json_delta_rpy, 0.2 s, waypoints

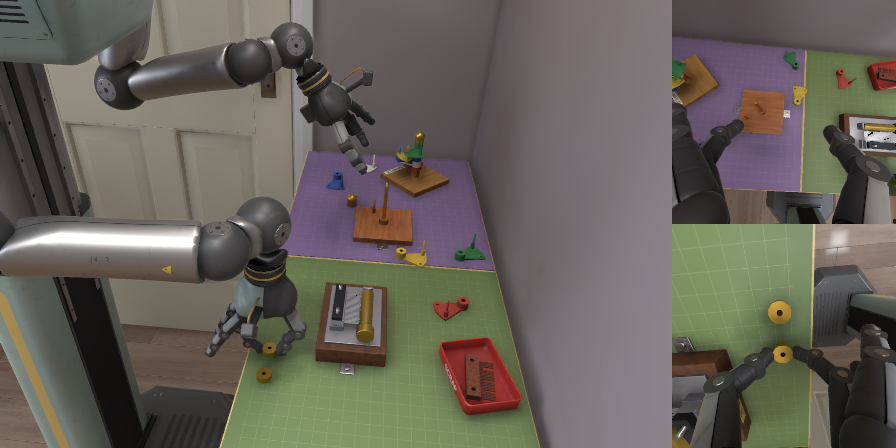R 318 -120 24, -1 0 -100, -100 -1 1, 18, tips 0 -20 144, 23 88 140, 0 16 146, -23 86 141. L 437 218 210, 57 0 -82, 1 -100 1, 93, tips 0 56 145, 23 -102 129, 0 -55 146, -23 -102 129. Base. Camera 465 -706 666, -7 83 -56, 99 10 3

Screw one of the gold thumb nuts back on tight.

{"right": {"position": {"x": 0.3, "y": 1.7, "z": 25.2}, "rotation": {"roll": 0.1, "pitch": 0.0, "yaw": 0.5}, "grip": 0.02, "thumb": {"thumb_x": 0.0, "thumb_y": 9.0, "thumb_z": -2.9}, "index": {"index_x": 0.0, "index_y": -4.0, "index_z": 2.3}, "middle": {"middle_x": 0.0, "middle_y": -12.3, "middle_z": -4.7}, "ring": {"ring_x": 0.0, "ring_y": -6.1, "ring_z": 3.5}}, "left": {"position": {"x": -0.4, "y": 0.2, "z": 0.1}, "thumb": {"thumb_x": 0.0, "thumb_y": 0.4, "thumb_z": 0.2}, "index": {"index_x": 0.0, "index_y": 0.3, "index_z": 0.5}, "middle": {"middle_x": 0.0, "middle_y": -0.3, "middle_z": 0.0}, "ring": {"ring_x": 0.0, "ring_y": 0.3, "ring_z": 0.5}}, "base": {"forward": -0.1, "left": -0.1, "turn_left": 0.0}}
